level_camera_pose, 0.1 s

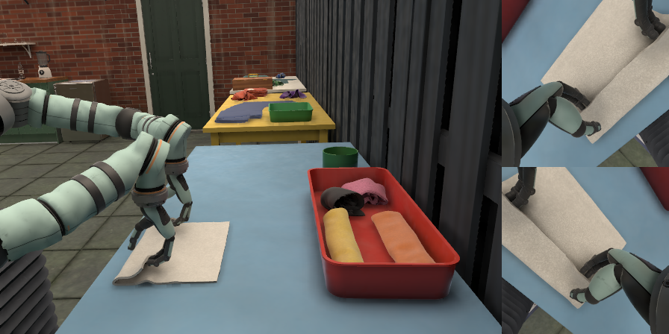R -228 379 711, -63 78 3, 78 63 -4, 33, tips 12 16 105, 17 62 105, 3 63 105. L -221 380 881, -63 78 3, -78 -63 3, 34, tips 13 -16 105, 17 -62 105, 3 -63 105. Base. Camera 425, -1 29 96, 100 4 0
R443595428437578503578563496033t500500500i500500500m500500500 L445595470437578503422437503034t500500500i500500500m500500500 B500500500

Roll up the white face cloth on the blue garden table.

R443592428450586502586551495036t500498500i500501500m500501500 L444592470449586503414449504036t500502500i500499500m500499500
